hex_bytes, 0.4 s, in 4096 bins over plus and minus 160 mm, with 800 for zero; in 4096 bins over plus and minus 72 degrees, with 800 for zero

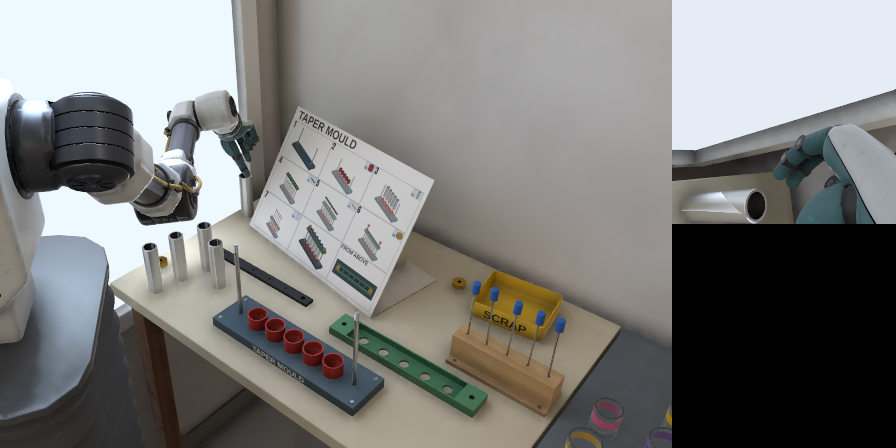R -198 811 1426, 34 94 6, -17 0 98, 46, tips 15 16 124, 23 77 125, 7 78 126, -10 40 66, -21 39 60. Base. Camera 1729, 1 56 83, 100 -1 0

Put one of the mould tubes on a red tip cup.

86C7FD8F7800800800845800800800800800800800800800800800800800800800800800800
